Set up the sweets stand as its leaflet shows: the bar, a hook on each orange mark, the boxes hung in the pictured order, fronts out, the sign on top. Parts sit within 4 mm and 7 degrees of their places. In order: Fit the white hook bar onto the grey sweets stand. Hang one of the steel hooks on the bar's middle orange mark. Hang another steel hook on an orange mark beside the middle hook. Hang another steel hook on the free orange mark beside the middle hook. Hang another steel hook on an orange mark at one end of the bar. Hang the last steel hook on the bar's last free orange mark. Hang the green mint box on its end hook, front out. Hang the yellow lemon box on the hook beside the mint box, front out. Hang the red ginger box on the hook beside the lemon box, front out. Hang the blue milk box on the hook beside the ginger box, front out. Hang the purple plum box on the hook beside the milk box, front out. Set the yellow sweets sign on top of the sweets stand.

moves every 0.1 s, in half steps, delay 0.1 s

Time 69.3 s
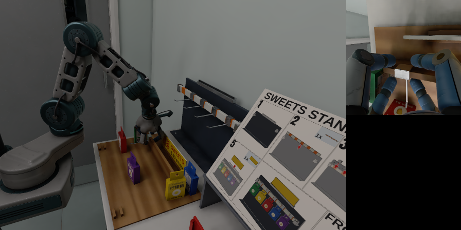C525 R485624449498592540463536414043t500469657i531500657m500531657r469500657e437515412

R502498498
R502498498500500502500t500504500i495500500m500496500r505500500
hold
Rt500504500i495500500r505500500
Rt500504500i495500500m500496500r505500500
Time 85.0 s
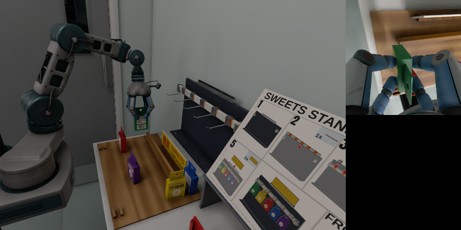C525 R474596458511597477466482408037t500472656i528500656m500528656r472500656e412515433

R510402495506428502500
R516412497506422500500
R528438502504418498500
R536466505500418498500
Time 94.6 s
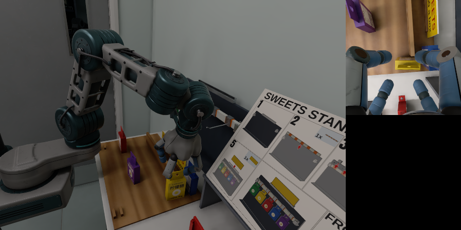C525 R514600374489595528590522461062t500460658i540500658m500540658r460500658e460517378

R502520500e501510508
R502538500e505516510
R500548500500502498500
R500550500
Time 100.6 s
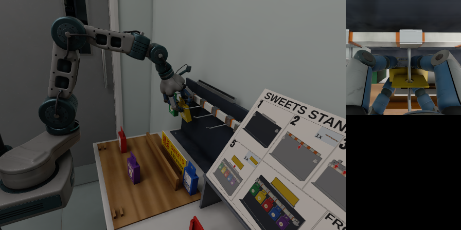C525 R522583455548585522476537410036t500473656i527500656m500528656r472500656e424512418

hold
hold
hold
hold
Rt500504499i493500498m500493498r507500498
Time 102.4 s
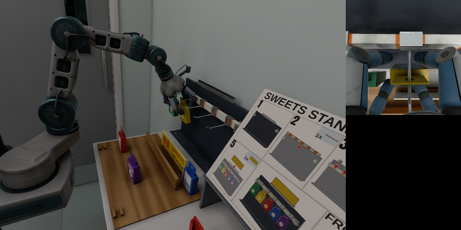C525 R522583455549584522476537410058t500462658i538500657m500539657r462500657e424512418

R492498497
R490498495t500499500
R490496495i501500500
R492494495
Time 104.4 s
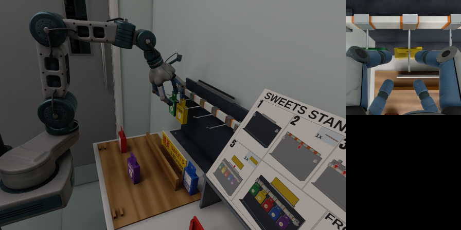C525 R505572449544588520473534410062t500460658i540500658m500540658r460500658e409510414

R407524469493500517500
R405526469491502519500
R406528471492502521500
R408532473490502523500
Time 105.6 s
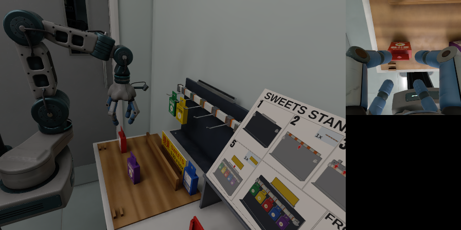C525 R456597439491600496463493407062t500460658i540500658m500541658r459500658e399510413

R499526512493502517500
R500512506
R500504502500500502500
hold
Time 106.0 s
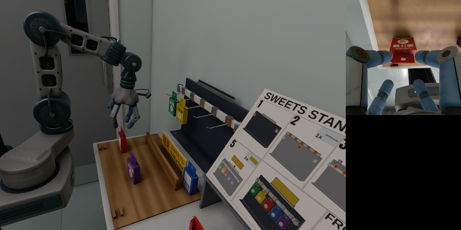C525 R456601440484598493463487408062t500460658i540500658m500541658r459500658e406510416

hold
hold
hold
R500518498
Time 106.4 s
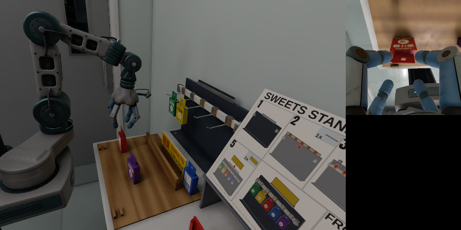C525 R456601440484598493463488408062t500460658i540500658m500541658r459500658e406510416

R500538498500498500500
R498548500
R498548500502498500500
R498544498502498500500
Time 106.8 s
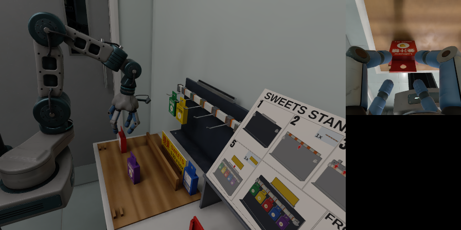C525 R456610440484598493464488407062t500460658i540500658m500541658r459500658e409510417

R500540498
R500536500
R500530500
R500518500
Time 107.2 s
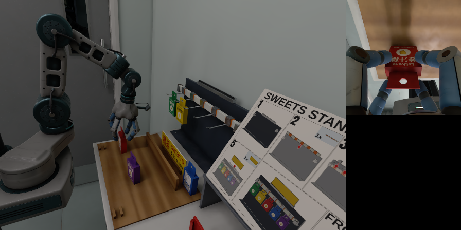C525 R456618440484598493465488407062t500460658i540500658m500541658r459500658e413511419

hold
hold
Rt500506500i494500500m500494500r506500500
Rt500512500i488500500m500488500r512500500
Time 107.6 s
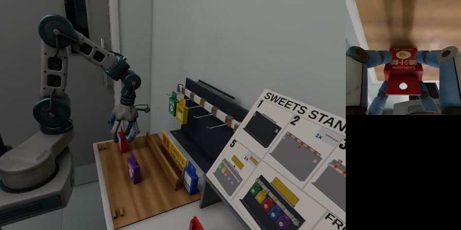C525 R455618440484598494465488407059t500461658i539500658m500539658r461500658e414511419

Rt500509500i491500500m500491500r509500500
Rt500504498i494500498m500494498r506500498
Rt500503500i496500500m500496500r504500500
Rt500503499i496500499m500496499r504500499
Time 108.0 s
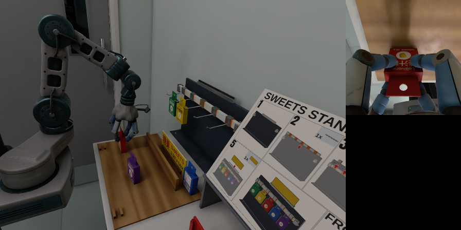C525 R455619440484598494465488407041t500470657i530500657m500530657r470500657e414511419

Rt500506498i492500497m500492497r508500497
Rt500508497i488500495m500488495r512500495
hold
hold
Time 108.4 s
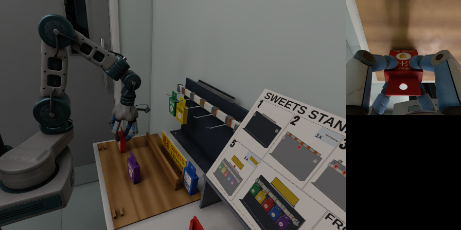C525 R455619440484598494465488407036t500473656i527500656m500527656r472500656e414511419

R500476500
R502452500500498500500m500491497
R510442497504486498500
R520444495508470495500
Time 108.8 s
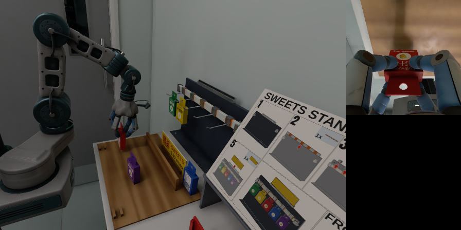C525 R456610440485599494469490406035t500473656i527500656m500527656r472500656e409510417

R531452492511450491500e477498490
R541462491513436487500
R545472489511428485500
R549478488511424483500
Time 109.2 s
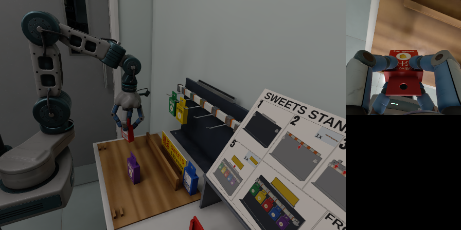C525 R465602438495600498512499401035t500473656i527500656m500527656r473500656e405510414

R551480488509422483500
R549478486505422482500
R551478488503422482500
R549478488501422482500
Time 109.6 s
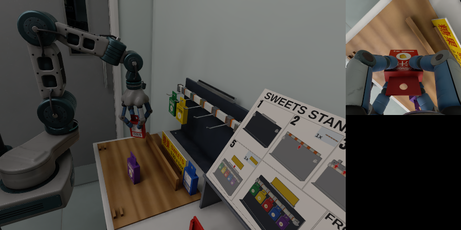C525 R476597435508600504564498423035t500473656i527500656m500527656r473500656e405510412

R551478488497422482500
R549478488495420484500
R551478488493422484500
R553478486491424485500
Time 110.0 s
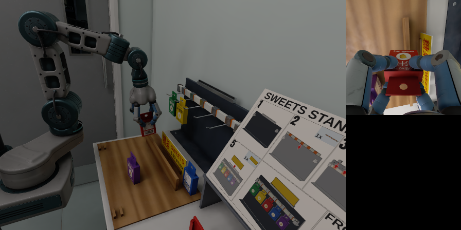C525 R487593433516598508595487472035t500473656i527500656m500527656r473500656e409510410

R551476488489424485500
R551478488487422487500
R551478488487422487500
R551478488485424487500e534500499
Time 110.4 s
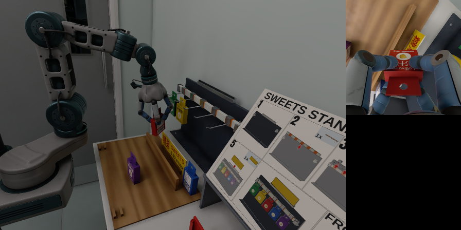C525 R498588430521597510593477529035t500473656i527500656m500527656r473500656e415510408

R551478488485422487500e534500499
R551478488483422487500
R551478486483426487500
R545480489485432489500
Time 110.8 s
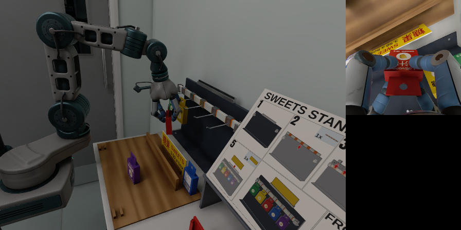C525 R509583428524597511560477577035t500473656i527500656m500527656r473500656e424510408

R534484493487446491500
R524490494491462493500
R512494497496480496500
R504498500498492498500
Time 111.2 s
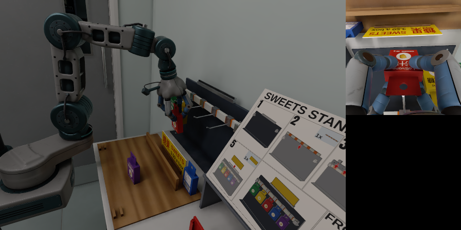C525 R515581427525596512533480592035t500473656i527500656m500527656r473500656e428510406

hold
R500500500
R502498500
R514498505
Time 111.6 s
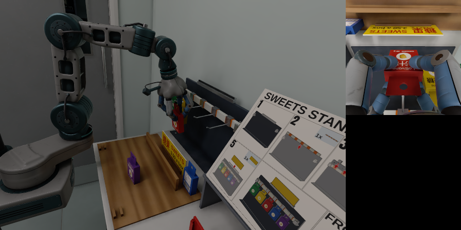C525 R515580427525596511532481593035t500473656i527500656m500527656r473500656e428510406

R527500510
R529502512500502502500
R523502510
R519502509
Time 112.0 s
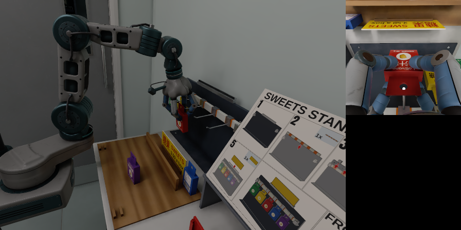C525 R520581429524596511533481592035t500473656i527500656m500527656r473500656e434511407

R517504507500500498500
R517506507502500496500
R515506509502498494500
R515506507504500494500
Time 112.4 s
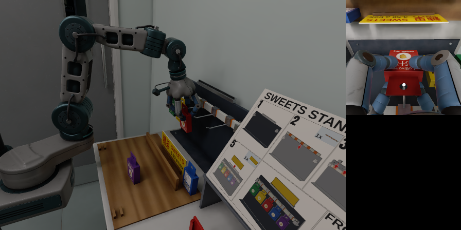C525 R524582430526596512532480592035t500473656i527500656m500527656r473500656e437511408

R517504509505500490500
R521500508507500485500
R523498510509500481500
R523498510509500481500
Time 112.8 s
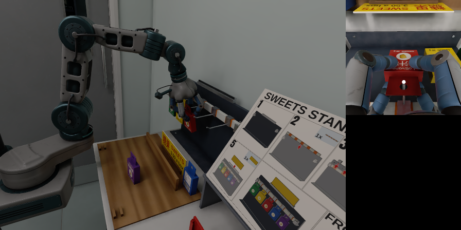C525 R529582433535592516530472591035t500473656i527500656m500527656r473500656e436511407

R521500508509500481500
R514502505505500488500
R508504503502500494500
hold
